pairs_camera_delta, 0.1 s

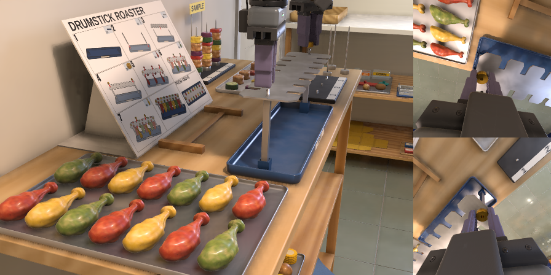R 247 -235 1195, 0 93 36, 83 -20 52, 25. L 101 -103 854, 0 93 36, 28 -35 89, 23. Base. Camera 397, 0 -93 -36

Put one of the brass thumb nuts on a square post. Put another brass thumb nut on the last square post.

R: position x=+2 y=+2 z=-3 grip=-25 | L: position x=+4 y=+2 z=+0 grip=-23 | base forward=+0 left=+0 turn_left=+0.0
